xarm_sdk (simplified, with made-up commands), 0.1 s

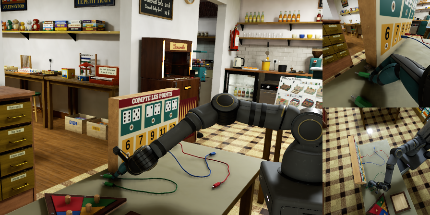R 677 19 11, 71 -4 -70, -6 -100 0, 0, tips 14 30 105, 14 43 105, 5 37 59. Base. Camera 344 946 457, 18 -96 -19, -98 -20 4
arm.set_servo_cartesian([676.7, 19.4, 11.2, -179.9, -45.2, -3.7])
arm.set_gripper_position(0)
arm.move_thumb(13.7, 29.7, 104.9)
arm.move_index(14.0, 42.6, 105.3)
arm.move_middle(5.1, 36.7, 58.7)
base.move(0.0, 0.0, 0.0)

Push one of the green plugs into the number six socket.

arm.set_servo_cartesian([673.2, 21.2, 10.7, -180.0, -45.1, -3.7])
arm.set_gripper_position(6)
arm.move_thumb(14.7, 45.6, 99.4)
arm.move_index(16.9, 28.0, 99.0)
arm.move_middle(5.1, 36.7, 57.3)
base.move(-0.1, -0.1, 0.0)
